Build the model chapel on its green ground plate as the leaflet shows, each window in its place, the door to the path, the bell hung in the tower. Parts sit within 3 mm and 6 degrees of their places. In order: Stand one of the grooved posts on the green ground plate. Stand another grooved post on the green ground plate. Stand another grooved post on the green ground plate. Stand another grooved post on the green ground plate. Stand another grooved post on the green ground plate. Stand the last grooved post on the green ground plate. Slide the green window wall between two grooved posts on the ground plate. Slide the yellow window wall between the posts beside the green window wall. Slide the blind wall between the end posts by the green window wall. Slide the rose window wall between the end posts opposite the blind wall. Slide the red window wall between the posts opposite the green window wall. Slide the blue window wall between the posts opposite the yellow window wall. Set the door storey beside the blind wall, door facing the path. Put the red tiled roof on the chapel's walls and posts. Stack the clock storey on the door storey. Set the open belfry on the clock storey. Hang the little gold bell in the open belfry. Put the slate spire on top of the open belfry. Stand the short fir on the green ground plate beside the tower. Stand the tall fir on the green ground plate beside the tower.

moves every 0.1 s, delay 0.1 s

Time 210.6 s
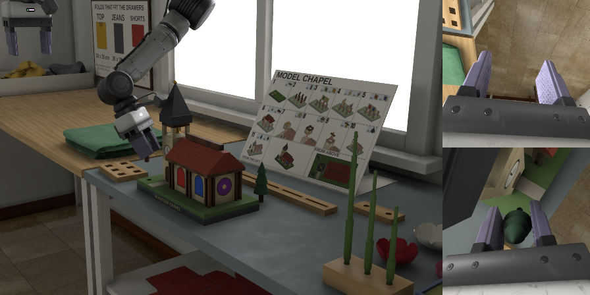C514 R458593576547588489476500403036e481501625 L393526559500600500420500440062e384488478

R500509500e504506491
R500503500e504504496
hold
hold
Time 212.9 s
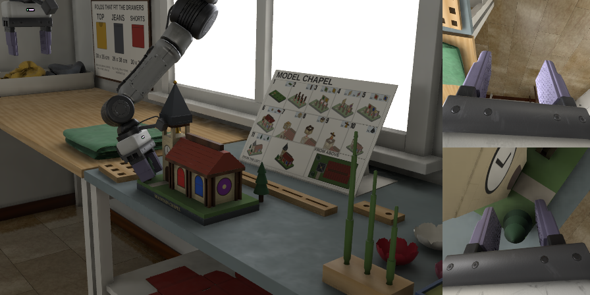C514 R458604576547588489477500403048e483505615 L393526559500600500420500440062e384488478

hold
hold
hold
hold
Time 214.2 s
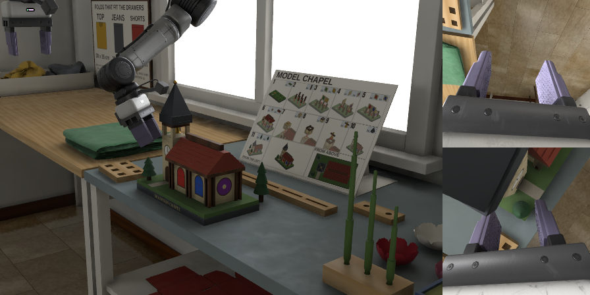C514 R458576576546588489477500403048e482494639 L393526559500600500420500440062e384488478

R507448509500506499500
R511451513500507500500
R518459521500508500500
R524469528500508499500
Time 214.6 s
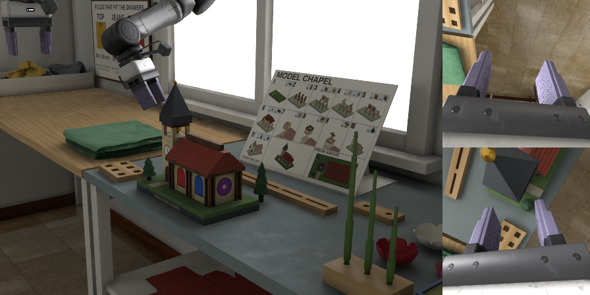C514 R462554581545588485468500405048e487487654 L393526559500600500420500440062e384488478

R530486534500509499500
R535502533500510499500e543490531
R542514521500511499500
R545519507499510500500
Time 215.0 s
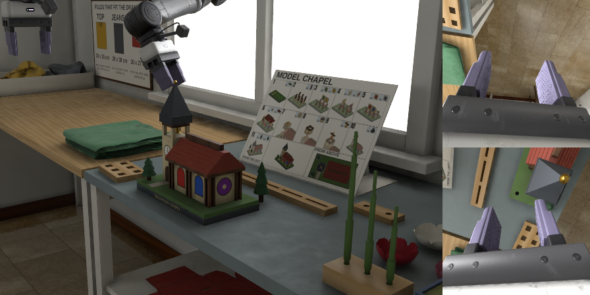C514 R476550594543588479455501411048e504483667 L393526559500600500420500440062e384488478

R545521490499510500500
R542521479500511500500
R538521470500511500500
R536521465500510500500
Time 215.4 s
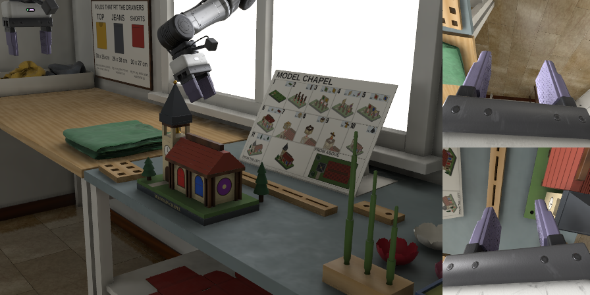C514 R494559589539588472441500419048e520490664 L393526559500600500420500440062e384488478

R534520463500510500500
R533520463500510500500
R532519463500509500500
R532519463500508500500
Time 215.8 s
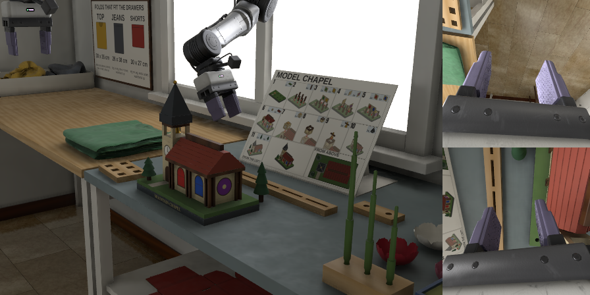C514 R507567575535588467431500427048e528497657 L393526559500600500420500440062e384488478

R532519463500508500500
R532520465500507500500
R526521471500505500500
R517522480500504500500
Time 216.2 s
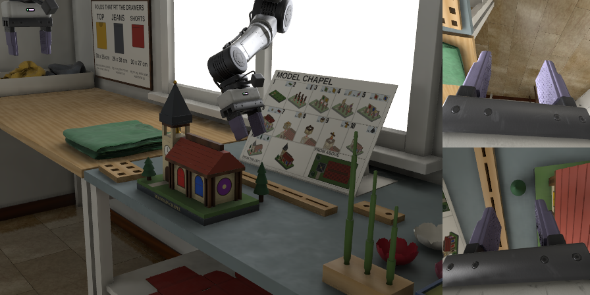C514 R523576558531588463423501436048e540506643 L393526559500600500420500440062e384488478

R508519490
R503514497
R501508500
hold
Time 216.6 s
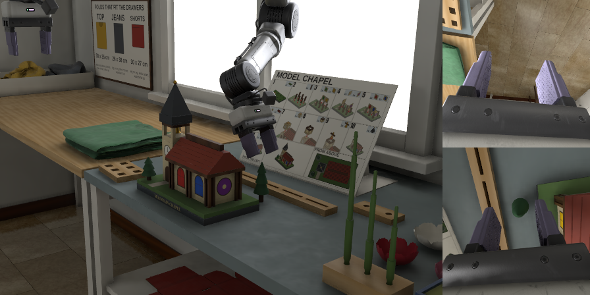C514 R526584554530588462421500439048e541508640 L393526559500600500420500440062e384488478

hold
hold
R500507500500500500496
R500515500
